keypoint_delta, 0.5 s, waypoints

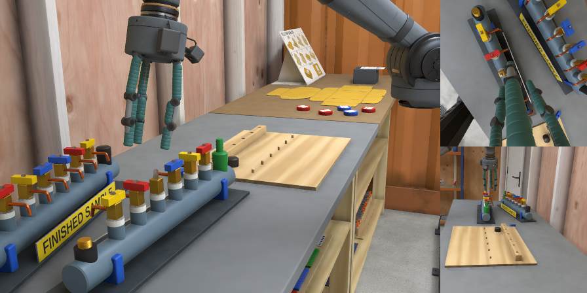R -135 215 844, -16 97 -19, -99 -14 10, 58. Base. Camera 397, -1 27 96, 100 2 0

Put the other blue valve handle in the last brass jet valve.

R520551656463501533520503567
